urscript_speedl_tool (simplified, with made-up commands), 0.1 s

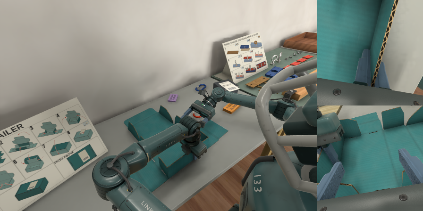R 100 538 578, -75 34 -57, -60 1 80, 89. L 98 610 440, 13 99 10, 59 0 -81, 2. Base. Camera 633, -6 59 81, 100 10 0

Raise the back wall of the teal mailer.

right: speedl(in_tool([-0.052, 0.189, -0.057, -0.12, 0.00, 0.02]), a=5)
right: rq_move(9)
left: speedl(in_tool([0.000, 0.000, 0.000, 0.00, 0.00, 0.00]), a=5)
left: rq_move(255)
set_base([0.000, 0.000, 0.00])
